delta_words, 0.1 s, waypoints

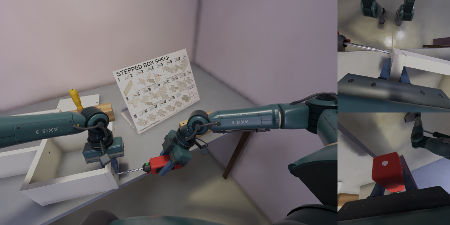R -25 502 282, -55 81 -22, 24 -10 -96, 42. L -195 509 270, 4 98 -18, -97 0 -24, 18. Base. Head -22 42. Camera 578, 0 67 74, 100 0 0

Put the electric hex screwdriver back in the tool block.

R right 2 up 1 away 1 close 10 L right 0 tipaway 0 close 18 B500500500 E501498
